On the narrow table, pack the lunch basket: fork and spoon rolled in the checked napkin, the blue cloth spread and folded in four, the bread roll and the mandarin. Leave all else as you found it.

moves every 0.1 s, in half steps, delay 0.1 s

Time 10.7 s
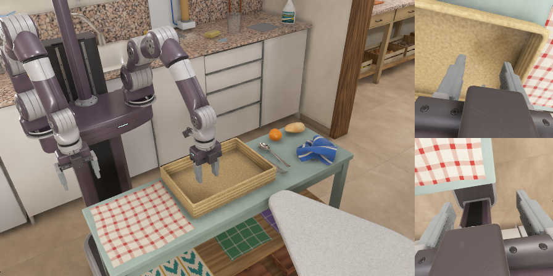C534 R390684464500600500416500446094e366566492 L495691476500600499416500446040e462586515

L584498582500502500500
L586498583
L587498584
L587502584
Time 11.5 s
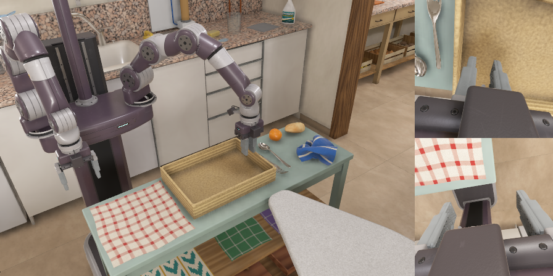C534 R390684465500600499416500446094e366566492 L534692512499600499415499447024e484590535

R495502497500488500500 L577510574
R489506490500472500500 L562514559
R486512484500456500500 L548520543
R482518479500440500500 L534522529
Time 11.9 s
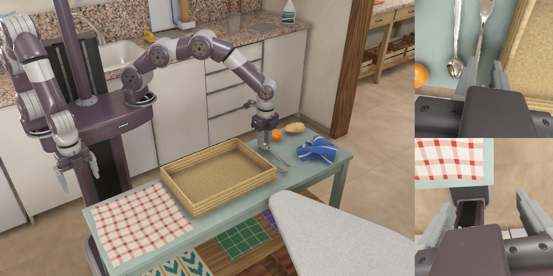C534 R389685463500600500429500430094e366567490 L550696528500600500415500447024e494601544

R479520476500430500500 L523526521
R478520473500426500500 L520526517
R478518473500426500500 L520526517500500500500
R477518475500430500500 L520526517
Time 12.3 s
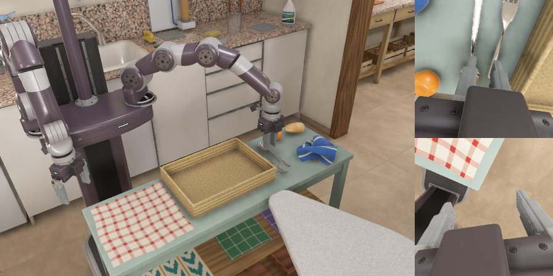C534 R385690457500600500476500403094e366570484 L556702532500600500415500447024e498609547

R480518478500436500500 L518524514
R484512483498450499500 L512516511
R488506489498466499500 L507510508
R493504496500484500500 L502504505
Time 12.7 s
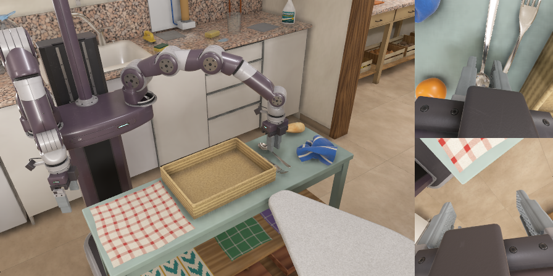C534 R381693453500600500515500401094e366573480 L559706534500600500415500447024e501615548

hold
hold
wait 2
R497498501
R495496502 L496494500
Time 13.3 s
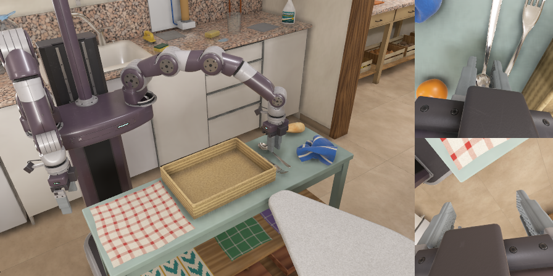C534 R381693453500600500516500401094e366573479 L560707535500600500415500447024e501615548

hold
hold
hold
L495498502
L493502501
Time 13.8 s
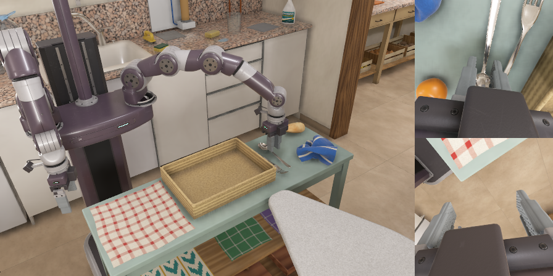C534 R381693453500600500516500401094e365573479 L559706534500600500415500447024e501615548

L493504501
L493506501
L496506500
L497506501
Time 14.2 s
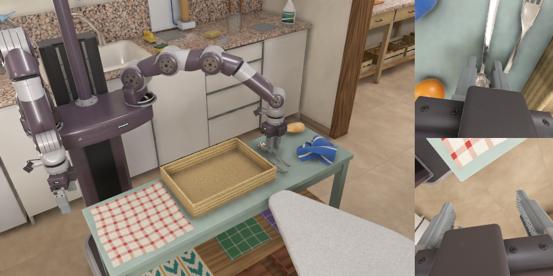C534 R381693453500600500516500401094e365573479 L558708535500600500415500447024e500615548

L499506502
L497506501
L498506499
L498506499
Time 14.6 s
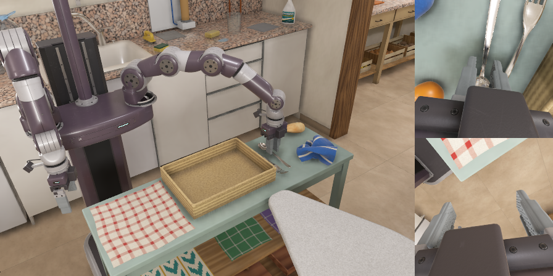C534 R381693453500600500516500401094e365573479 L559710535500600500415500447024e501616548

L497506501
L497506501
L497506501
L497504501
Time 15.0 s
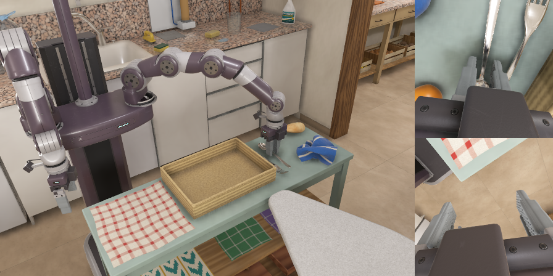C534 R381693453500600500516500401094e365573479 L559712535500600500415500447024e501618548

L497506501
L497506501
L497506501
L497506501
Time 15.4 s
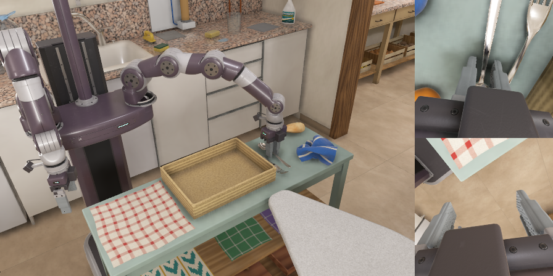C534 R381693453500600500516500401094e365573479 L559714535500600500415500447024e501619548

L497498501
hold
hold
hold
hold
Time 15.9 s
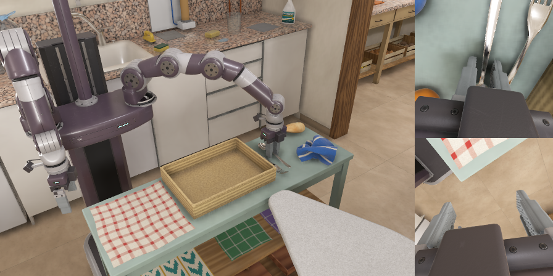C534 R381693453500600500516500401094e366573479 L558714535500600500415500447024e501619548

hold
L498496499500500500476
hold
L497494501
hold
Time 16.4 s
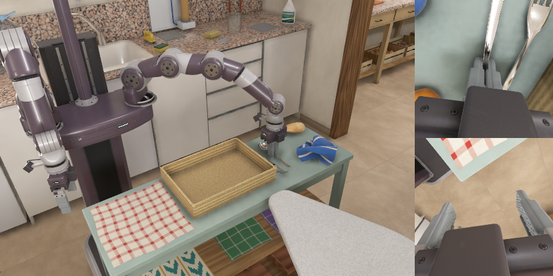C534 R381693453500600500516500401094e366573479 L559714534500600500415500447006e501619548

L497494501
hold
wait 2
L497490501
L494478499
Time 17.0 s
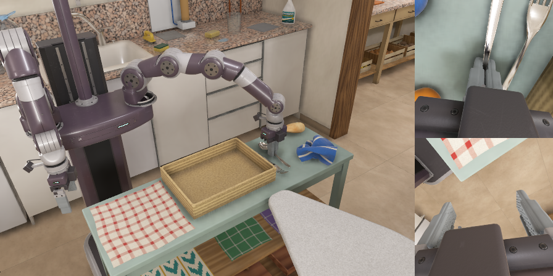C534 R381693453500600500516500401094e365573479 L559713534500600500415500447006e501618548

L486460493
L475444487
L461434480
L449430472501504503500
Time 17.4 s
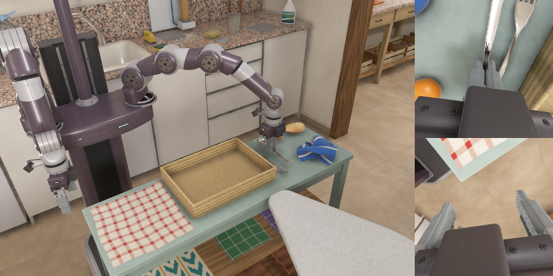C534 R381693453500600500516500401094e365573479 L555704532501600500415501447006e497606546

L438436463501510503500
L428446456499516502500
L414458449499526502500
L405468444500534500500
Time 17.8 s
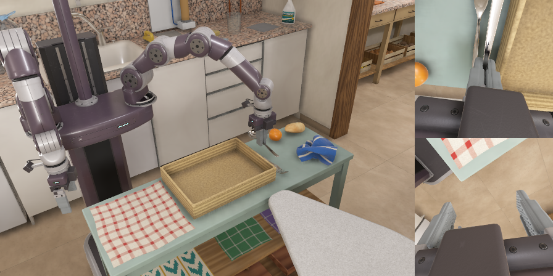C534 R381693453500600500516500401094e366573479 L541691523501600500411501455006e487591542

L400480441502540501500
L394490439501548503500
L393494438498552504500
L393496438499552502500
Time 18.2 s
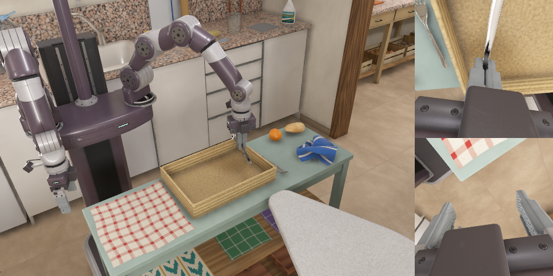C534 R381693453500600500516500401094e366573479 L519688510501600500401501487006e474582534

L392498435499552502500
L392498435499554502500
L393498438499552502500
L394502439501548503500
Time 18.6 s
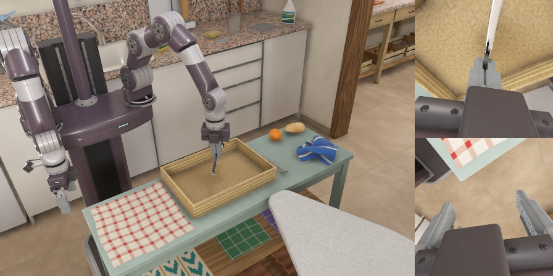C534 R381693453500600500516500401094e366573479 L499688497501600500402501521006e465578529

L395506437499544502500
L397508438499540502500
L396510440499540502500
L398510440499538502500
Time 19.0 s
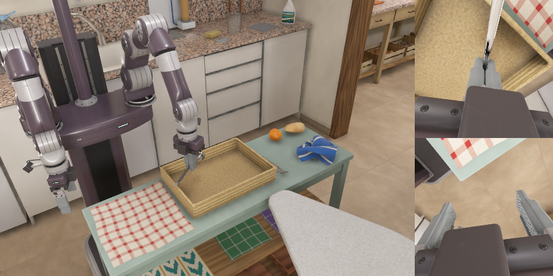C534 R381693453500600500516500401094e366573479 L473689482501600501417501556006e450578518

L399510439499538502500
L399512439498538504500
L401514440498536504500
L408518443499532502500
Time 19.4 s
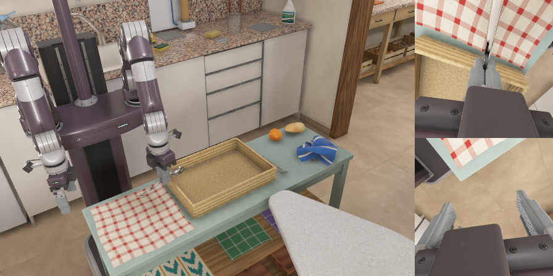C534 R381693453500600500516500401094e366573479 L451692468500600500436500577006e438582510

L421530452499524502500
L436542462499516502500
L449552472
L462556478
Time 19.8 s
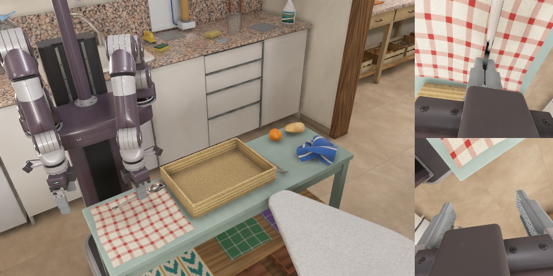C534 R381693452500600500516500401094e366573479 L436698459500600501448499586006e432588503

L472552485
L480544490
L489532494
L496518500
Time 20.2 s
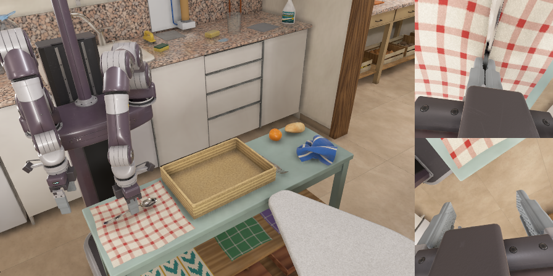C534 R381693452500600500516500401094e365573479 L429711455500600501449499586006e428599496

L499506502
L499500502
hold
hold
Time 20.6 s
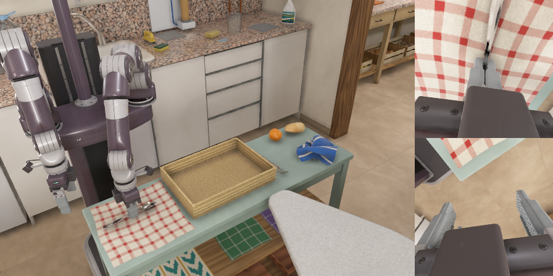C534 R381693453500600501516500401094e366573479 L429713454500600500449500586006e428600496

L501498503
hold
L503498504
L504498505
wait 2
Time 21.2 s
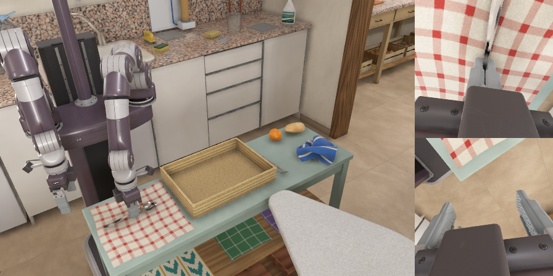C534 R381693452500600501516500401094e366573479 L429713455500600500449500586006e428600496

hold
L499500502
L499504502
L501506503
L501506503
L501504503
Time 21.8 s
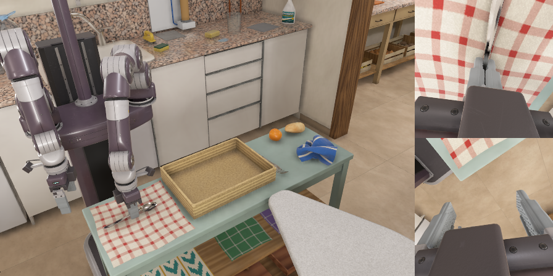C534 R381693452500600501516500401094e366573479 L429714455500600500449500586006e428601496

L501498503
hold
hold
hold
